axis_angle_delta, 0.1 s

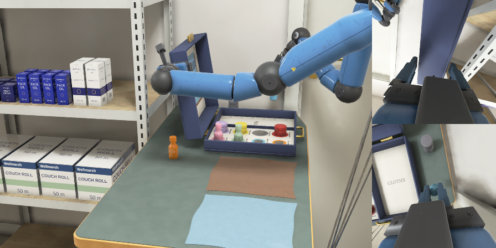R 398 -464 143, 45 -1 -89, -3 -100 0, 22. L 697 -12 309, 0 -100 0, 99 0 -17, 82. Base. Camera 310 1544 661, 22 -92 -33, -97 -23 -2

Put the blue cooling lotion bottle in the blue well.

right position: 0.0 0.1 0.0; gripper: 1.9
left position: 0.0 0.1 0.0; rotation: 0.51 0.18 -0.84 0.1
base: 0.0 0.0 0.0
